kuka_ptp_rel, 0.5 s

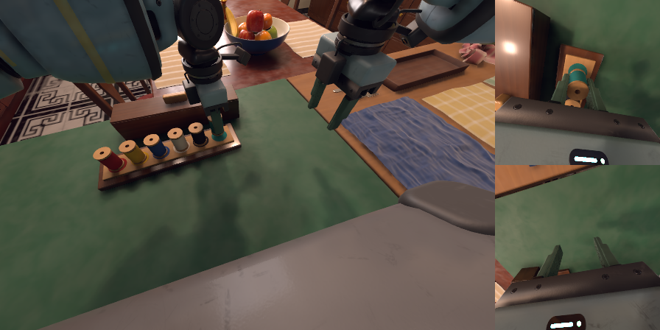R joints 150 57 -94 119 -71 96 -32, 446 -254 907, 0 1 -100, -100 -8 0, 60. L joints 142 3 -100 75 107 -85 -15, 547 -37 846, 0 0 -100, -100 -9 0, 31. Torso joints 251. Base. Camera 227 -21 1137, 52 -16 -84, -30 -96 0

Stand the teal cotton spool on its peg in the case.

L: PTP_REL {A1 -1.00, A2 0.18, A3 -0.39, A4 0.68, A5 -0.91, A6 0.86, A7 0.46}
L: GRIP(1.0)
